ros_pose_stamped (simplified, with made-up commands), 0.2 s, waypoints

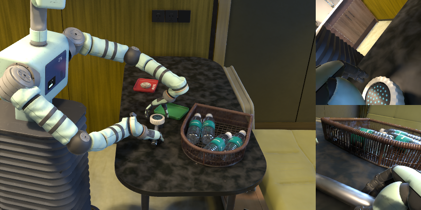R 488 144 16, -9 57 -82, 99 16 0, 19, tips 12 24 104, 18 56 105, 4 56 104. L 467 291 62, -1 0 -100, 99 11 -1, 81, tips 13 9 104, 18 -88 105, 4 -89 106. Base. Camera 837 -1365 1041, -19 86 -48, 97 23 3
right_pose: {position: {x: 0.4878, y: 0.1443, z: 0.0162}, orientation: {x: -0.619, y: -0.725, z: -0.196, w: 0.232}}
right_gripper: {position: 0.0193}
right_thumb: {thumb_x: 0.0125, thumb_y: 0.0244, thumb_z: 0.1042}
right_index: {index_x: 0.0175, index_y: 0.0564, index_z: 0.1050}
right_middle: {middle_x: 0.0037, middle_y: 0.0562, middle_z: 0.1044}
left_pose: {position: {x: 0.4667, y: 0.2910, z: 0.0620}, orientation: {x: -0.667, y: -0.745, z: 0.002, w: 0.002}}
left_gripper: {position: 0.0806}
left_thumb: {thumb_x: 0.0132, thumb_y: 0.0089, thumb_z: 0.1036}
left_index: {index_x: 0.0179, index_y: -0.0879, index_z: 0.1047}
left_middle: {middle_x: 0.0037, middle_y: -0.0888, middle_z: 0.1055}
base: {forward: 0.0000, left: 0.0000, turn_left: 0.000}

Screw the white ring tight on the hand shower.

right_pose: {position: {x: 0.4878, y: 0.1444, z: 0.0146}, orientation: {x: -0.616, y: -0.727, z: -0.193, w: 0.235}}
right_gripper: {position: 0.0050}
right_thumb: {thumb_x: 0.0146, thumb_y: 0.0443, thumb_z: 0.0974}
right_index: {index_x: 0.0176, index_y: 0.0450, index_z: 0.1015}
right_middle: {middle_x: 0.0037, middle_y: 0.0498, middle_z: 0.1025}
left_pose: {position: {x: 0.4676, y: 0.2926, z: 0.0682}, orientation: {x: -0.340, y: -0.940, z: 0.001, w: 0.002}}
left_thumb: {thumb_x: 0.0133, thumb_y: 0.0101, thumb_z: 0.1030}
left_index: {index_x: 0.0178, index_y: -0.0891, index_z: 0.1043}
left_middle: {middle_x: 0.0038, middle_y: -0.0897, middle_z: 0.1054}
base: {forward: 0.0003, left: 0.0003, turn_left: 0.000}
